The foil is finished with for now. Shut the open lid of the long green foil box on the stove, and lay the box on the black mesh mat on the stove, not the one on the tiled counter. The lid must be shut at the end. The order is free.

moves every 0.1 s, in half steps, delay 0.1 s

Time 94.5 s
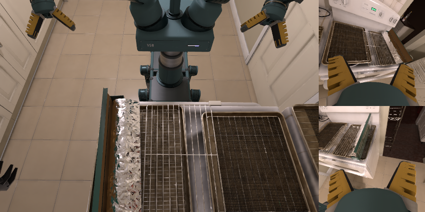C561 R411615384526560424406497466087e444539474 L578610372462547420408474529087e590539480

hold
R497508481499504503500
R495522454496510506500
R493534428496514509500
R494542411494518510500
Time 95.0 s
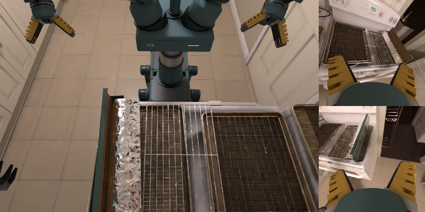C561 R409621372517559421404492474087e440540468 L578610372462547420408474529087e590539480

R494542409494518510500
R497542405496518509500
R500538406496518506500
R502538403496516504500
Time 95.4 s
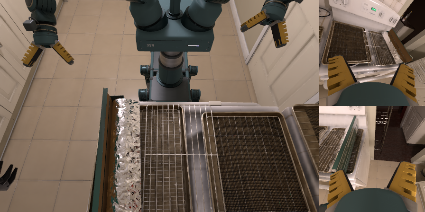C561 R409628354505557418402487485087e432545453 L578610372462547420408474529087e590539480

R505536403497514504500
R509534402499512503500
R512532404500510500500
R518530402501508497500
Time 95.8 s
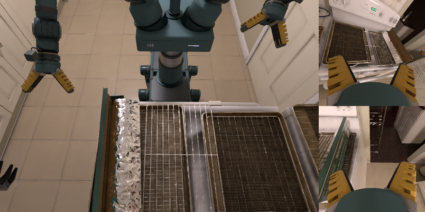C561 R411637331497557418401486495087e428553435 L578610372462547420408474529087e590539480

R519528403503506496500
R522526402504504494500
R527524402504502491500
R529522402508502489500
